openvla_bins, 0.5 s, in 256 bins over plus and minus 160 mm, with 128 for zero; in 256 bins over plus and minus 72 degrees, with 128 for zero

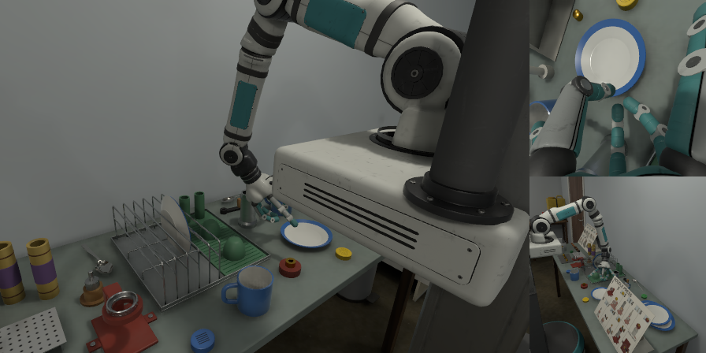R 44 118 974, 52 76 38, -84 53 9, 18, tips 0 -19 145, 112 -36 130, 10 13 145, -9 13 145, -112 -36 129. Base. Camera 552, 6 -93 -37

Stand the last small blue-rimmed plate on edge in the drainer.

134 169 147 128 128 128 37 128 129 128 128 128 127 129 129 128 127 129 128 128 127 128 128 128 128
